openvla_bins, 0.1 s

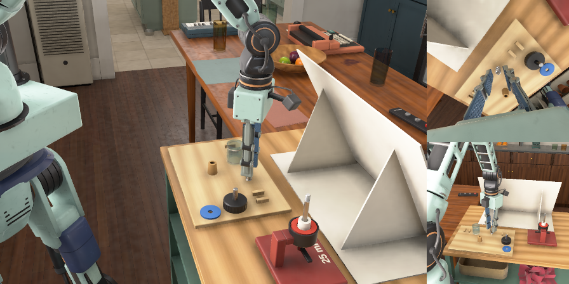R 78 44 949, -2 86 51, -33 47 -82, 30. Base. Camera 566, 1 -86 -50

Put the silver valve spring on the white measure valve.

128 129 129 128 128 128 55 128 128 128
